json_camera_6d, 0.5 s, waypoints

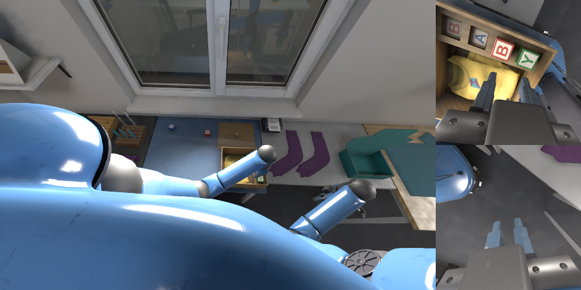R 509 265 713, 0 48 88, 75 -58 32, 22. L 199 144 780, 0 48 88, 13 87 -48, 41. Base. Camera 874, 0 -48 -88
{"right": {"position": [0.509, 0.265, 0.713], "rotation": [-0.657, -0.661, 0.362, 0.753, -0.576, 0.317], "gripper": 0.022}, "left": {"position": [0.199, 0.144, 0.780], "rotation": [0.992, -0.114, 0.059, 0.128, 0.870, -0.476], "gripper": 0.041}, "base": [0.000, 0.000, 0.000]}

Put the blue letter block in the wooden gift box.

{"right": {"position": [0.509, 0.265, 0.713], "rotation": [-0.658, -0.660, 0.363, 0.753, -0.576, 0.316], "gripper": 0.022}, "left": {"position": [0.054, 0.056, 0.827], "rotation": [0.928, -0.326, 0.179, 0.372, 0.814, -0.446], "gripper": 0.044}, "base": [0.000, 0.000, 0.000]}
